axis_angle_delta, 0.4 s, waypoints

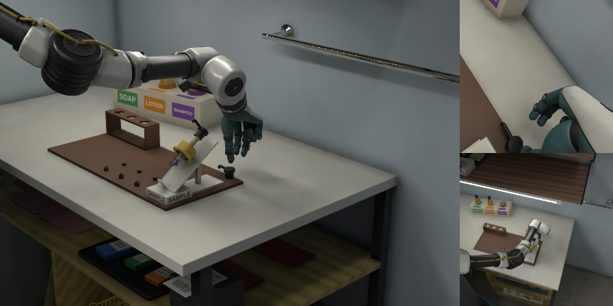R 411 -654 862, -4 0 -100, 100 1 -4, 37, tips 15 21 124, 24 73 125, 6 72 125, -10 40 66, -21 39 60. Base. Camera -1070 -1295 1469, 86 38 -35, 41 -91 0

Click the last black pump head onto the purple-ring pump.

position: -1.9 0.7 -2.6; rotation: -0.76 0.22 -0.60 0.1; gripper: 3.7; thumb: 0.0 0.0 0.0; index: 0.0 0.1 0.0; middle: 0.0 0.0 0.0; ring: 0.0 0.0 0.0; little: 0.0 0.0 0.0
base: 0.0 0.0 0.0
